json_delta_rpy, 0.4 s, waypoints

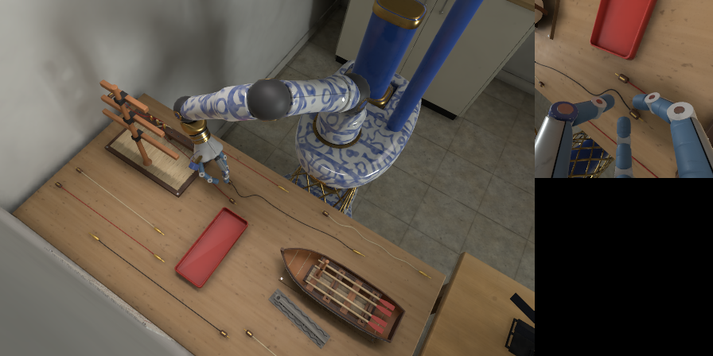R 389 -223 82, 14 54 -83, -16 -81 -56, 26, tips 0 -22 147, 18 10 146, -18 10 146. Base. Camera 813 163 1152, -42 -22 -88, -55 83 6

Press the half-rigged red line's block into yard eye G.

{"arm": {"position": {"x": 4.9, "y": 4.6, "z": -3.3}, "rotation": {"roll": 1.0, "pitch": 1.1, "yaw": -2.1}, "thumb": {"thumb_x": 0.0, "thumb_y": 0.2, "thumb_z": 0.0}, "index": {"index_x": -0.3, "index_y": 0.4, "index_z": 0.2}, "middle": {"middle_x": -0.3, "middle_y": 0.1, "middle_z": 0.1}}, "base": {"forward": 0.0, "left": -0.1, "turn_left": 0.0}}
